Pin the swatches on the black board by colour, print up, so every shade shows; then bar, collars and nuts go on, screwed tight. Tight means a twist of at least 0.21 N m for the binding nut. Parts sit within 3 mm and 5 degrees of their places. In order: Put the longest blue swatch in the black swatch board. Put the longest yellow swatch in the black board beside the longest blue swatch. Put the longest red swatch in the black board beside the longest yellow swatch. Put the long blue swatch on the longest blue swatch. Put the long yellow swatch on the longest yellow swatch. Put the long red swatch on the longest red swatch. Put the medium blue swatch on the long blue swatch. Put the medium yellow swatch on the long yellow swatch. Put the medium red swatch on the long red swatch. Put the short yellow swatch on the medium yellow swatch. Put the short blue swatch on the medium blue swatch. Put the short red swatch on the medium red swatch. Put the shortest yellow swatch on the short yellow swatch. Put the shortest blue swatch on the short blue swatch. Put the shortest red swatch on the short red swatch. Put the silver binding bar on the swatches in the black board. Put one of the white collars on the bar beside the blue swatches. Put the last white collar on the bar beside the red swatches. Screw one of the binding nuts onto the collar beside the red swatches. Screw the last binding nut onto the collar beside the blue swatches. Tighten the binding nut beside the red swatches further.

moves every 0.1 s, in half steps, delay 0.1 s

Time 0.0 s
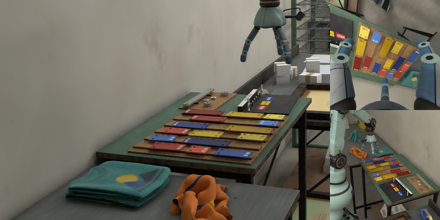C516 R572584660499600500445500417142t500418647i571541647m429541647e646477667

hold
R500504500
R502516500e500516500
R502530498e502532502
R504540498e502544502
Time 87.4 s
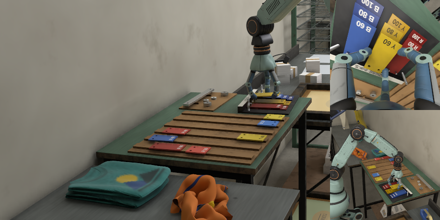C516 R582634738504600498461500408064t500458647i535520647m467520647e619527676

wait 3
R500502500
R500506500502500500500
R500508498
R500508498
R500510500
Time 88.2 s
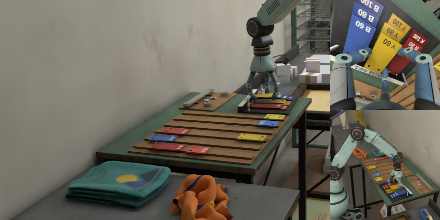C516 R582635738504600499461500408064t500458647i535520647m467520647e619527676

R500512500i498496499m500496499
R500510500
hold
hold
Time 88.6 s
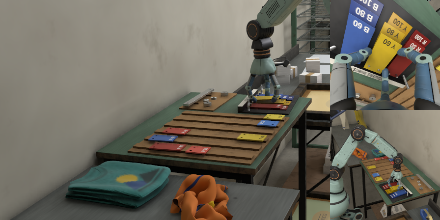C516 R582637738504600499461500408064t500458647i535520647m467520646e618528677

hold
Rt500503500i499498500m500498500
Rt500499500i500500501m501500500
Rt500498500i502501500m498501500
Rt500496500i504502500m496502500
Rt500495500i506503499m493503500
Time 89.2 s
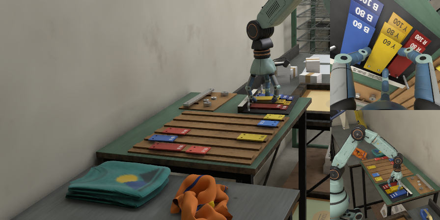C516 R582637738504600499461500408066t500456647i535521647m466521646e618528677

hold
Rt500496500
Rt500496499i501500500
R502500500t500495499
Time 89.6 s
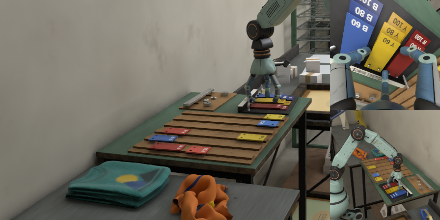C516 R581637738504600499461500408076t500454647i541524646m460523646e618528677

R502498500t500495500
R502494500
R500490500t500496501
R500478500t500502500
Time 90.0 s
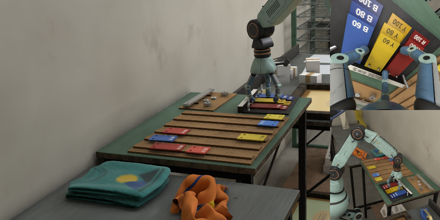C516 R582636738504600499461501408080t500450646i541523646m460524646e619527676

R500460500t500503500
R494452494t500503500
R483452481
R466466462t500501500
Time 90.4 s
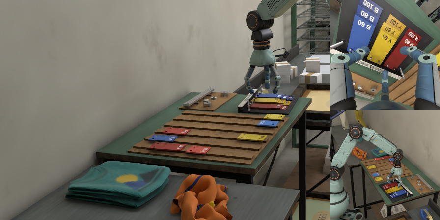C516 R581627736504600499461501408078t500452646i541523646m460524646e621525674

R444482439500500502500
R429494422
R423498412
R419500411
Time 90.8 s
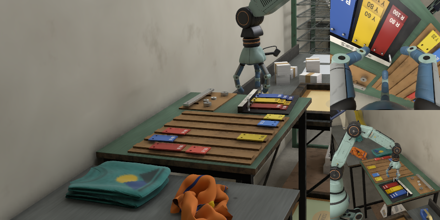C516 R568624722503600500461501408078t500453646i541523646m460524646e620523667

R417500409500500502500
R419500411
R419502409
R417502409498502502500
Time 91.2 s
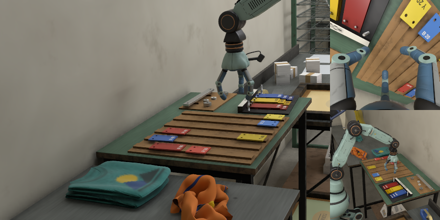C516 R550624702503600500461501408078t500453646i541523646m460524646e616524663

R417500409
R419500409
R417502409500500502500
R417502409
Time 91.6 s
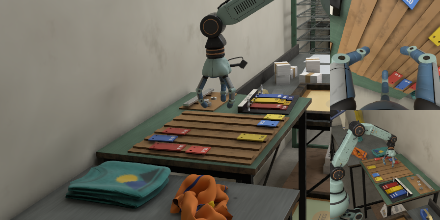C516 R532624682502600500460501408078t500453646i541523646m460524646e608527659

R419502409498502504500
R419500411
R419500411
R417502409500500502500
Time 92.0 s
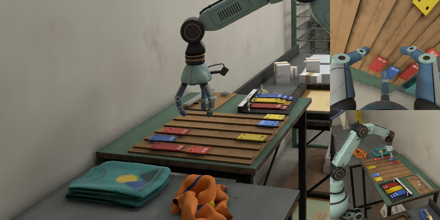C516 R513624661501600500460501409078t500453646i541523646m460524646e597534654

R417502411
R419506413
R423514414
R436524428
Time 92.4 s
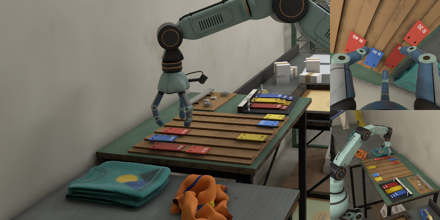C516 R495624642501600500460501409078t500453646i541523646m460524646e582547646

R455534451500502504500
R472534472
R487528487
R496518498
